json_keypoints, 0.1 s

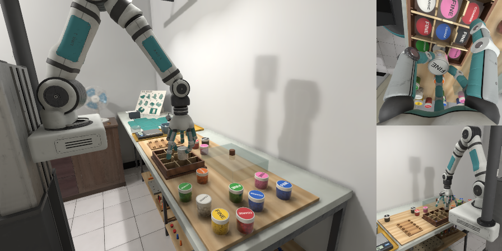R 453 -95 976, 0 0 -100, 72 -70 0, 41, tips 0 -29 146, 89 -29 145, 15 23 146, -18 23 146, -89 -29 145. Base. Camera 138 -745 1264, 45 85 -25, 88 -48 -4
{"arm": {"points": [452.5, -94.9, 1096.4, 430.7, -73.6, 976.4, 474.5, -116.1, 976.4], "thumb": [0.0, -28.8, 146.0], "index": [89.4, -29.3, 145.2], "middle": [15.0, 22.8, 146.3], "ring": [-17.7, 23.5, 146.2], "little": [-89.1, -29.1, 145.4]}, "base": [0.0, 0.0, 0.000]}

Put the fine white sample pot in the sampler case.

{"arm": {"points": [453.1, -93.0, 1083.7, 436.5, -76.8, 963.7, 469.7, -109.1, 963.7], "thumb": [0.0, -19.7, 142.1], "index": [89.6, -29.3, 144.9], "middle": [9.2, 14.3, 142.1], "ring": [-12.6, 17.2, 142.9], "little": [-89.3, -29.1, 145.0]}}
